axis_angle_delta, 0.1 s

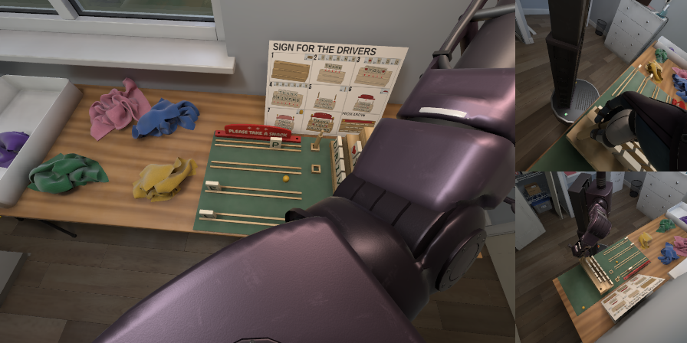R 15 -389 201, -31 -16 -94, 41 87 -28, 9, tips 13 31 105, 18 52 103, 3 53 103, -8 34 55, -18 33 50. Base. Head -32 64. Camera 102 -36 656, 37 -23 -90, -53 -85 0

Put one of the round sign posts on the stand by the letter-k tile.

position: 0.0 -0.1 -0.5; gripper: 0.0; thumb: 0.0 0.6 -0.2; index: 0.0 -0.3 -0.1; middle: 0.0 -0.2 -0.1; little: 0.0 0.0 -0.1
base: 0.0 0.0 0.0
